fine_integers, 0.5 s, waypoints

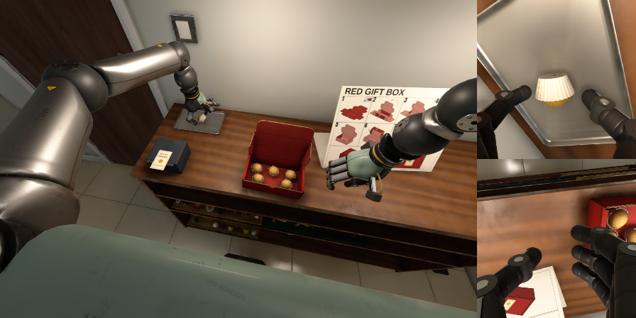R 426 -236 134, 9 13 -99, 1 99 14, 31, tips 0 -25 145, 23 24 147, 0 24 147, -23 24 147. L 714 307 36, 23 3 -97, -86 47 -19, 53, tips 0 36 145, 23 -102 130, 0 -35 146, -23 -101 131. Base. Head 11 55. Camera 126 13 605, 56 11 -82, 19 -98 0
42623,-23597,13423,227,30482,2072,3121,0,-2527,14480,2303,2378,14673,0,2364,14661,-2303,2362,14662,71417,30678,3563,-15133,25066,-1411,5333,0,3647,14466,2303,-10155,13019,0,-3456,14648,-2303,-10093,13073,0,0,0,1910,9591

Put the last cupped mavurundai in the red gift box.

42626,-23582,13433,228,30486,2062,3132,0,-2534,14472,2303,2444,14639,0,2383,14667,-2303,2380,14668,69373,31315,3570,-20442,23084,-3565,5349,0,3619,14467,2303,-10276,12923,0,-3477,14651,-2303,-10252,12934,3,-8,-3,1889,9570
